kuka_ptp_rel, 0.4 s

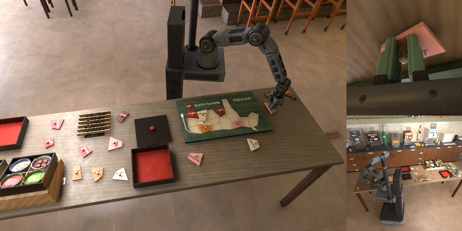R joints 29 56 87 0 36 -34, 504 -249 23, 0 0 -100, 9 -100 0, 13. Torso joints 564. Base. Camera -50 -1318 1148, -6 63 -77, 100 10 0

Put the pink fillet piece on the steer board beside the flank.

PTP_REL {A1 4.76, A2 -9.41, A3 9.62, A4 -0.16, A5 0.18, A6 6.74}
GRIP(0.0)
